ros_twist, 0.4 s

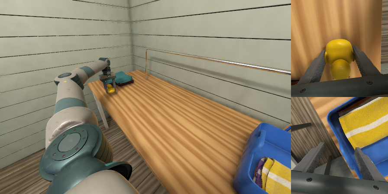R 539 -443 243, 0 0 -100, 60 80 0, 80. L 369 879 44, 0 0 -100, -100 0 0, 67. Base. Head 50 34. Camera 110 69 507, 53 63 -56, 77 -64 0

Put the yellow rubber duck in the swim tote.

right_twist: {linear: {x: 0.000, y: 0.000, z: 0.000}, angular: {x: 0.00, y: 0.00, z: 0.00}}
right_gripper: {position: 0.080}
left_twist: {linear: {x: 0.015, y: -0.041, z: 0.006}, angular: {x: 0.00, y: 0.00, z: 0.02}}
left_gripper: {position: 0.061}
cmd_vel: {linear: {x: 0.000, y: 0.000}, angular: {z: 0.000}}
head: {pan: 0.00, tilt: 0.00}
